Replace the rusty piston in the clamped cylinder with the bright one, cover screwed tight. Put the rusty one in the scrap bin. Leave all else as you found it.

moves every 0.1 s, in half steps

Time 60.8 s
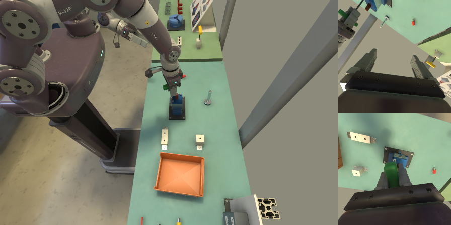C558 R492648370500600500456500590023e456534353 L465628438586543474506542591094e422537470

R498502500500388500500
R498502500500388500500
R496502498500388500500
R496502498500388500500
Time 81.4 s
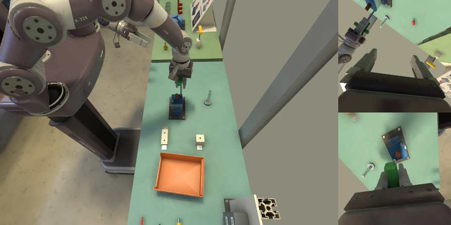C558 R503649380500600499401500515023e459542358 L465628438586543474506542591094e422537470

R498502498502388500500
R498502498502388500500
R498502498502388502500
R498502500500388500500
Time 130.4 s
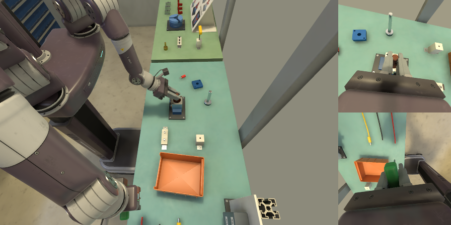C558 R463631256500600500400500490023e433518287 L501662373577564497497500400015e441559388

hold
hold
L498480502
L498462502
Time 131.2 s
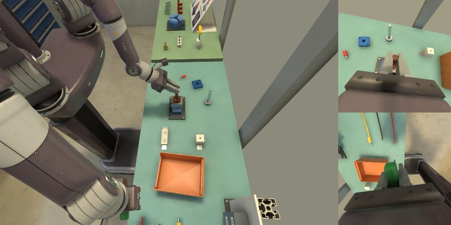C558 R463631256500600500400500490023e433518287 L501647373576564497497500400015e438547390

L500436480500504498500
L498440458500510498500
L495462428500516500500
L495486404500520500500
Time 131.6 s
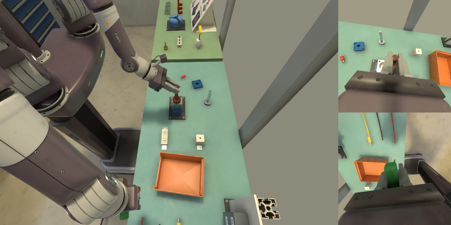C558 R463631256500600500400500490023e433518287 L500637362576564491488500401015e434538389

L494496394500522500500
L491498392500524500500
L489498393498526500500
L489496393498526498500
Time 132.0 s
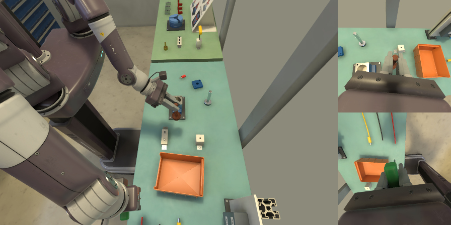C558 R463631256500600500400500490023e433518287 L499638338573565478471500404015e433541380

L489496393498524498500
L491496392498524500500
L491498392500526500500
L489498393500526500500
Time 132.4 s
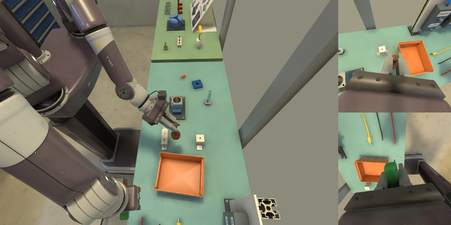C558 R463631256500600500400500490023e433518287 L497638315568565466455501411015e433545371

L487498393498524500500
L490498395498524500500
L490504400498524500500
L491512412498520500500
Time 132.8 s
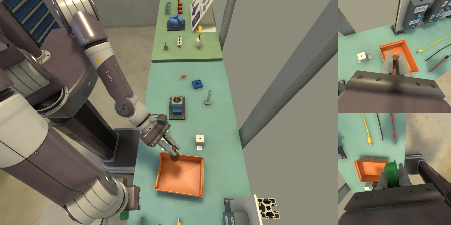C558 R463631256500600500400500490023e433518287 L496639292561565455441500419015e434552363

L493522446498514498500
L494526478
L496518498
L498504504500500500500
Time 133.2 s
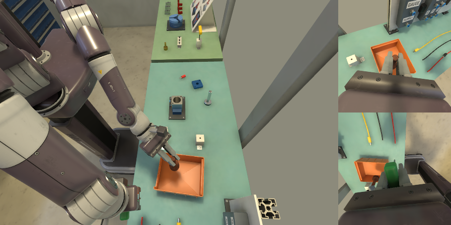C558 R463631256500600500400500490023e433518287 L495643287560564452437500422015e435559359

hold
hold
hold
hold
L492512501
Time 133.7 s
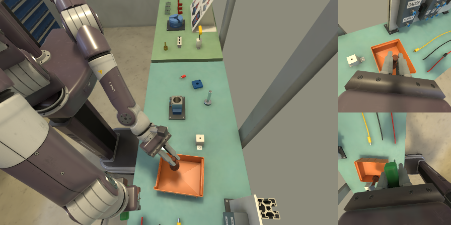C558 R463631256500600500400500490023e433518287 L495643287560564452437500422015e435559359

L484530502
L482552500
L482568500
L488568499
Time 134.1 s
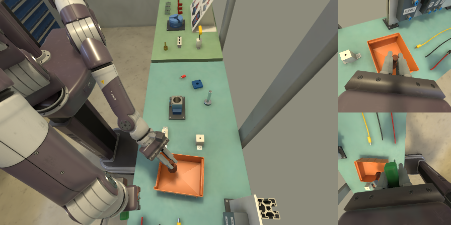C558 R463631256500600500400500490023e433518287 L492654286560564452438500422015e434569358

L492560503
L496542504
L498524504
L498514502
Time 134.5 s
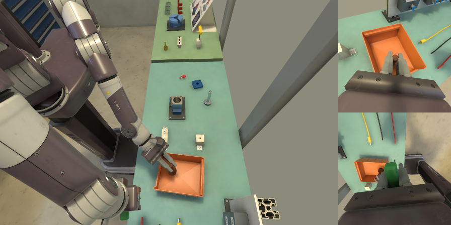C558 R463631256500600500400500490023e433518287 L492665286560564452437500422015e434578358

L496514502
hold
hold
hold
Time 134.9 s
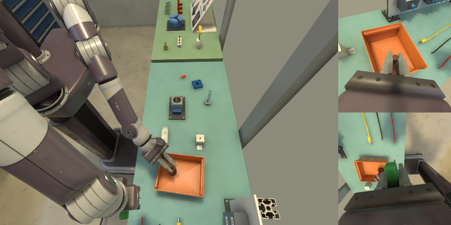C558 R463631256500600500400500490023e433518287 L492665286560564452437500422015e434580358

L496510504500500502540
hold
L498508502500500500500
hold
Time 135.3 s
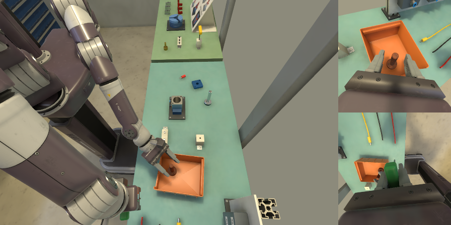C558 R463631256500600500400500490023e433518287 L492667286560564452437500422055e434581358

L496492504
L496476504
L498456504
L501430506
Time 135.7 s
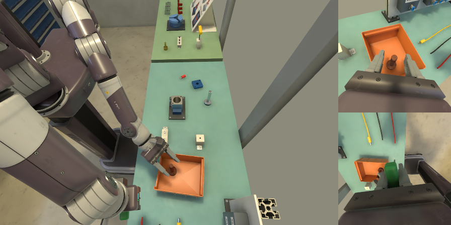C558 R463631256500600500400500490023e433518287 L492663286560564452437500422055e433576358

L506412516500496500505
L521430548500488500500
L536460583500482500500
L544484602500478498500
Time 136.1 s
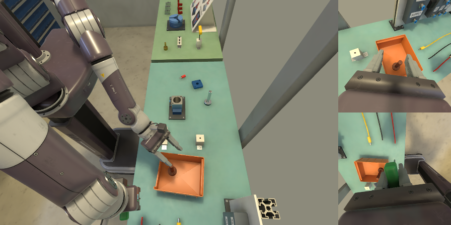C558 R463631256500600500400500490023e433518287 L496649295563564456443499418060e435562362

L547494606502476498500
L549498606502476498500
L547500606500476500500
L547500608500476498500
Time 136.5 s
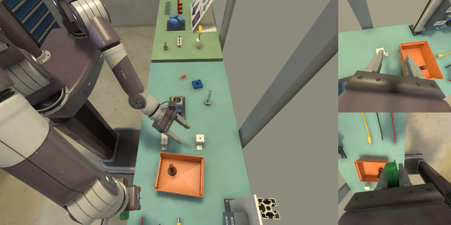C558 R463631256500600500400500490023e433518287 L507648317570563467458500409060e439558371

L547498608500476498500
L547498608502474498500
L547498608502474498500
L545500608500476500500
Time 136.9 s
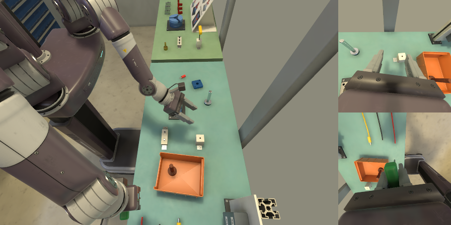C558 R463631256500600500400500490023e433518287 L517648339575563480474500403060e443556379

L545498608500476500500
L545500608502476498500
L545498606500474498500
L545498606500474498500
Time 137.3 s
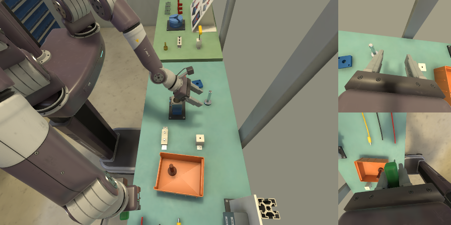C558 R463631256500600500400500490023e433518287 L527648362578562493491500400060e449556388

L542502602500476498500
L532516581502482498500
L519530554502488500500
L509528527
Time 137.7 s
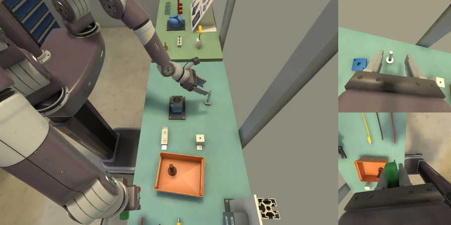C558 R463631256500600500400500490023e433518287 L535652378579562503504500400060e453559394

L501520510
L496510504500498498500
L496506504
hold
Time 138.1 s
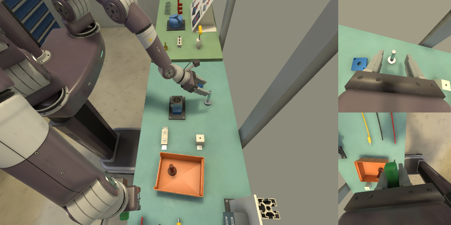C558 R463631256500600500400500490023e433518287 L535655379579561505506500400060e454563394

hold
hold
L510514503
L524530504
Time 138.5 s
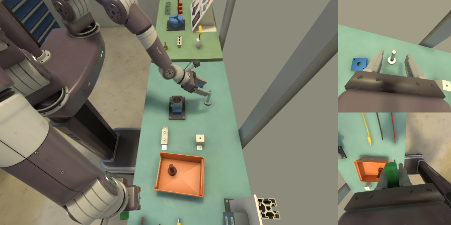C558 R463631256500600500400500490023e433518287 L536656380579561505506500400060e455564394

L531542505
L533542505
L525534506498502502500
L515522505
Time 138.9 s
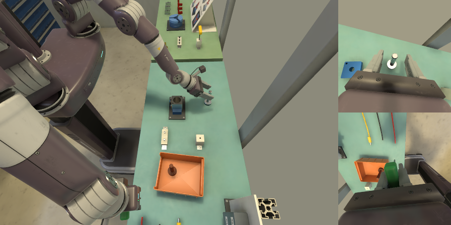C558 R463631256500600500400500490023e433518287 L543665380578562504505500400060e459574395

L506508503
L500500502500500498500
hold
L496500500500500500460
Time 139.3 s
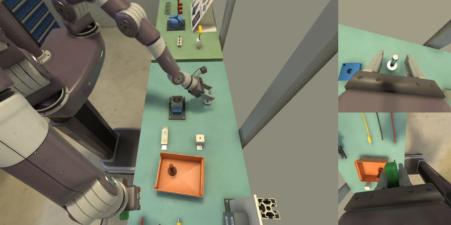C558 R463631256500600500400500490023e433518287 L544667381579562504505500400060e460576395

L498500502500500500460
L498498502500500500460
L498498502500500500475
hold
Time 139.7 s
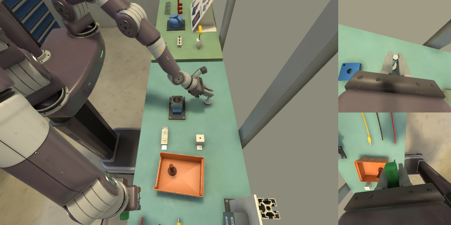C558 R463631256500600500400500490023e433518287 L544667380578562504505500400015e460576395

hold
hold
hold
L498484502
L498466502
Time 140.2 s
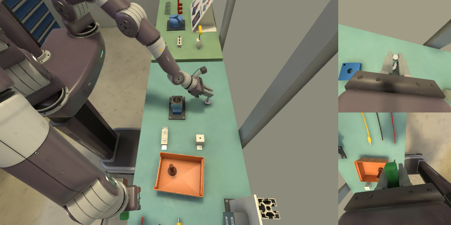C558 R463631256500600500400500490023e433518287 L544666380578562504505500400015e460575395

L500442502
L496422502
L490404501
L478400498
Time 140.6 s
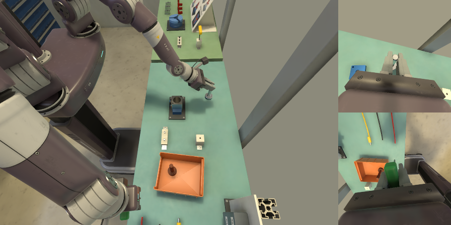C558 R463631256500600500400500490023e433518287 L543651380578562504505500400015e458561396

L447420491500502498500
L414450486500506498500
L396476484500506500500
L392492484500506500500
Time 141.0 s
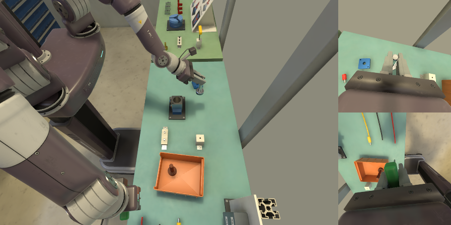C558 R463631256500600500400500490023e433518287 L527639377579562501502500400015e447547395

L392498484500506500500
L394500484500506500500
L412510487500504500500
Re500502500 L437520492500504500500e482504482
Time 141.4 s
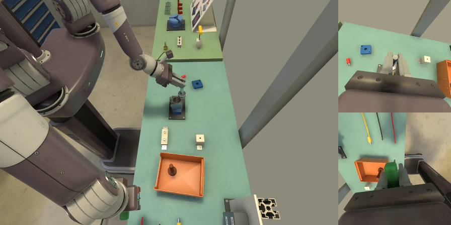C558 R463631256500600500400500490023e433518287 L507640374579562498498500400015e435543393

L466522497e498508484
L486518499e507510487
L496512500e507510491
L498504502e504508496
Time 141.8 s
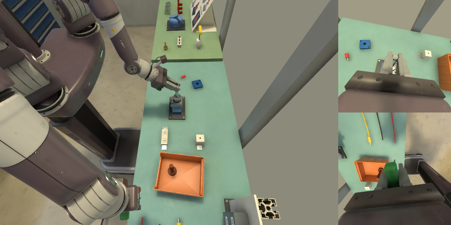C558 R463631256500600500400500490023e433518287 L501645373578562497497500400015e436545391

L496500502e502502498
hold
hold
hold
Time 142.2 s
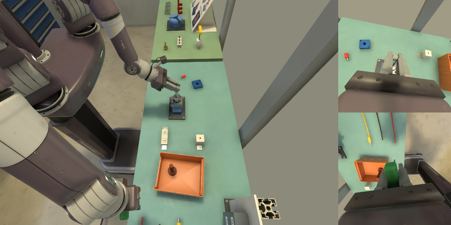C558 R463631256500600500400500490023e433518287 L501645373578562497497500400015e436545390

hold
hold
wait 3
L498506502
L496514504
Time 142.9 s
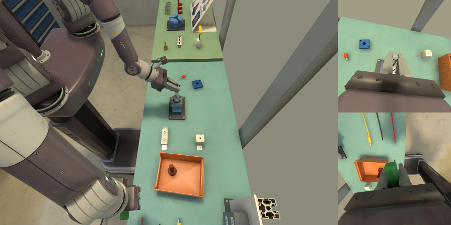C558 R463631256500600500400500490023e433518287 L501646373578562497497500400015e437545390

L496518504
L498520502
L498528502
L498538502
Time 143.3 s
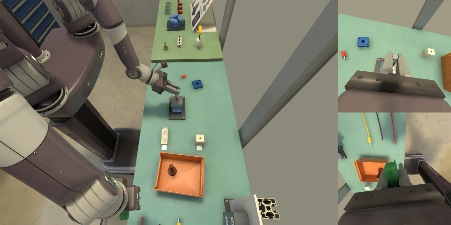C558 R463631256500600500400500490023e433518287 L501652373579562497497500400015e438550389

L496544502
L496544502
L496538502
L498528504
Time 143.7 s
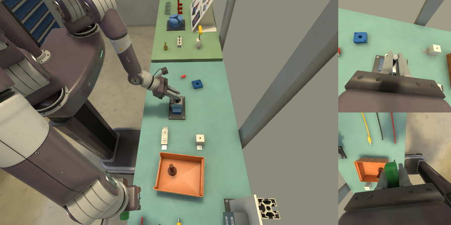C558 R463631256500600500400500490023e433518287 L501660373579562498497500400015e440558388

L498520502
L498516502
hold
hold
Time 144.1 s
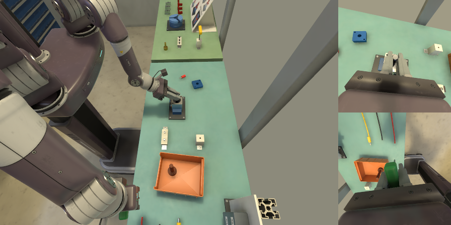C558 R462631256500600500400500490023e433518287 L501662373579561497497500400015e440561387

hold
L498510502500500504540
L498510502500500502540
L502504502500500500534
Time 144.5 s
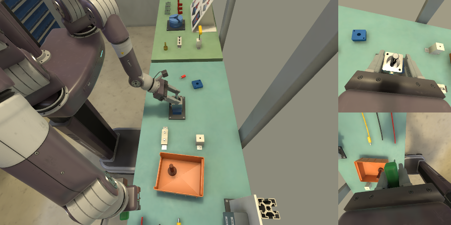C558 R463631256500600500400500490023e433518287 L501664373579561498497500400055e440562387

hold
hold
hold
L496494500
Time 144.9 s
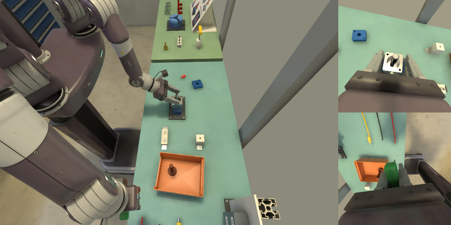C558 R463631256500600500400500490023e433518287 L501663373579562498497500400060e440562387

L494480501
L490460503500500500520
L492442517500498502500
L501438534500494502500
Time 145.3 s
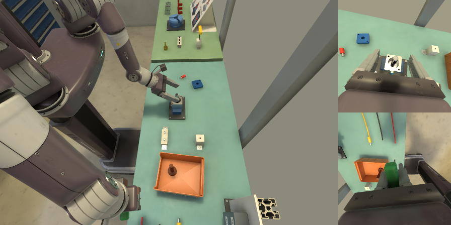C558 R463631256500600500400500490023e433518287 L500654375578562498498500400080e438554389

L526462558500488502500
L550492579498484504500
L563508592498482504500
L564510594500482504500
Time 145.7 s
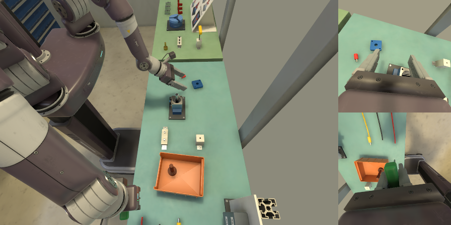C558 R463631256500600500400500490023e433518287 L511653392576565506509499400080e443550398

L561510592500482504500
L557514591500482504500
L550536579500484502500
L540560562500488502500
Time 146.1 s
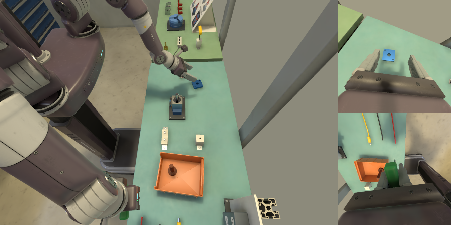C558 R463631256500600500400500490023e433518287 L523659409573567515520500402080e452556407

L524568538
L508562517500496500500
L499544506
L496526502
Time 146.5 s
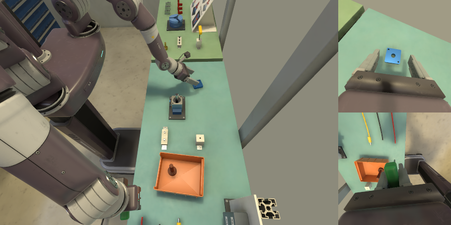C558 R463631256500600500400500490023e433518287 L526671413572567517523500403080e456568409

L496512500
L498504500
L498502502
hold
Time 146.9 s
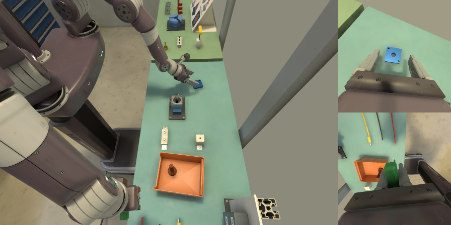C558 R463631256500600500400500490023e433518287 L526672412572567517523500403080e456570409

hold
hold
L504510504
L515522507
L523532508
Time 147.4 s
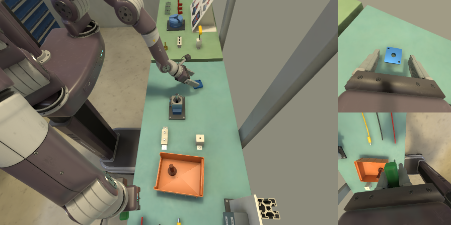C558 R463631256500600500400500490023e433518287 L527674413572567517523500403080e457573409

L523536508
L519530508
L513520507
L509514505
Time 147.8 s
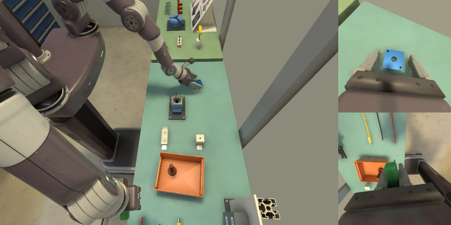C558 R463631256500600500400500490023e433518287 L532681414572567517523500403080e460580410

L506510503
L502506502
hold
hold
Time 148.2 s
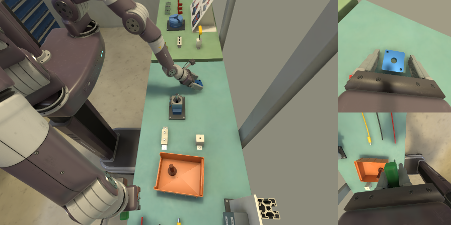C558 R463631256500600500400500490023e433518287 L533683414572567517523500403080e460582410

L498498502500500500460
L498498502500500500460
L498498502500500500460
L498498502500500500490
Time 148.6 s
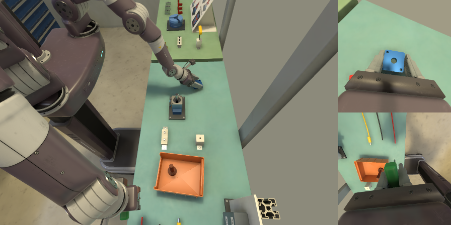C558 R463631256500600500400500490023e433518287 L533683414572567517523500403055e460582410

L498498502500500500490
L498498502500500500490
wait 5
L498488502
L498476502
L498456502
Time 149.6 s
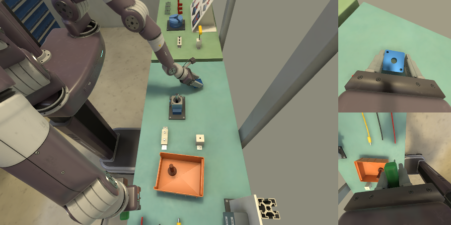C558 R463631256500600500400500490023e433518287 L533680414572567517523500403055e460580410

L498440502
L498418502
L498402502
L498394498
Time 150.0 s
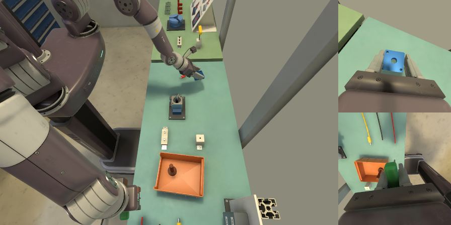C558 R463631256500600500400500490023e433518287 L533661414572567517523500403055e458565411

L491396491500502500500
L473418467500508500500
L454444440500512500500
L440470423502514498500
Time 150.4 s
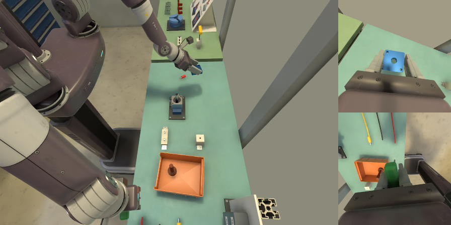C558 R463631256500600500400500490023e433518287 L526646405573567512517500401055e452548408

L435488416500516500500
L433498414500516500500
L433500416500516500500
L431500416498516500500
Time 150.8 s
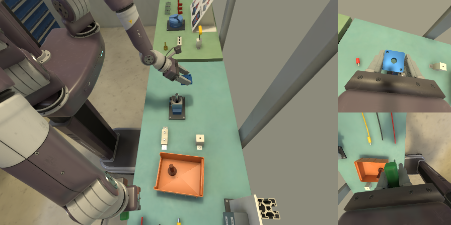C558 R463631256500600500400500490023e433518287 L512646387574567505506501400055e444545399

L434502420498516500500
L447506433500514500500
L461514452500510500500
L478518476
